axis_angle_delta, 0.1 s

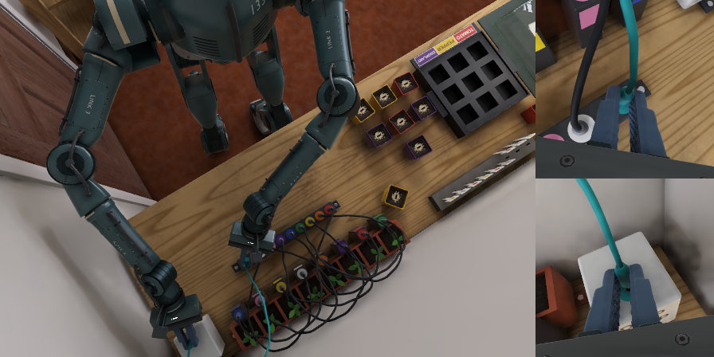R 758 -343 120, 85 -4 -53, -4 -100 0, 11. L 623 -149 65, 54 -36 -76, -54 -84 2, 11. Base. Camera 563 -92 1040, -13 7 -99, 34 94 2

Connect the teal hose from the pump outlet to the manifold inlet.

right position: 0.0 0.0 -0.8; rotation: -0.08 0.72 -0.69 0.1; gripper: 0.0
left position: 0.0 0.0 -0.7; rotation: 0.34 0.94 0.00 0.5; gripper: 0.0
